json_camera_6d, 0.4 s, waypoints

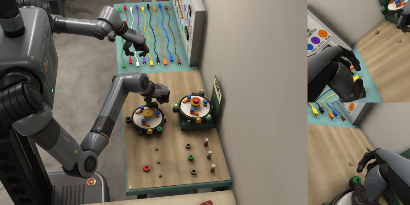R 13 3 1498, -1 67 74, 80 -44 41, 13, tips 16 26 107, 26 67 109, 6 44 73, -13 40 65. L -75 -206 1585, -1 68 74, -99 8 -8, 9, tips 17 -28 108, 25 -64 109, 6 -44 75, -13 -40 66. Base. Camera 1148, 1 -67 -74
{"right": {"position": [0.013, 0.003, 1.498], "rotation": [-0.595, -0.595, 0.539, 0.803, -0.436, 0.406], "gripper": 0.013, "thumb": [0.016, 0.026, 0.107], "index": [0.026, 0.067, 0.109], "middle": [0.006, 0.044, 0.073], "ring": [-0.013, 0.040, 0.065]}, "left": {"position": [-0.075, -0.206, 1.585], "rotation": [0.113, 0.733, -0.671, -0.994, 0.079, -0.082], "gripper": 0.009, "thumb": [0.017, -0.028, 0.108], "index": [0.025, -0.064, 0.109], "middle": [0.006, -0.044, 0.075], "ring": [-0.013, -0.040, 0.066]}, "base": [0.000, 0.000, 0.000]}

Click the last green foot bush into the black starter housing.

{"right": {"position": [0.013, -0.004, 1.491], "rotation": [-0.595, -0.595, 0.540, 0.803, -0.436, 0.406], "gripper": 0.013, "thumb": [0.016, 0.026, 0.107], "index": [0.026, 0.067, 0.109], "middle": [0.006, 0.044, 0.074], "ring": [-0.013, 0.040, 0.066]}, "left": {"position": [-0.075, -0.206, 1.585], "rotation": [0.116, 0.733, -0.670, -0.993, 0.080, -0.084], "gripper": 0.009, "thumb": [0.017, -0.028, 0.108], "index": [0.026, -0.064, 0.109], "middle": [0.006, -0.044, 0.075], "ring": [-0.013, -0.040, 0.066]}, "base": [0.000, 0.000, 0.001]}
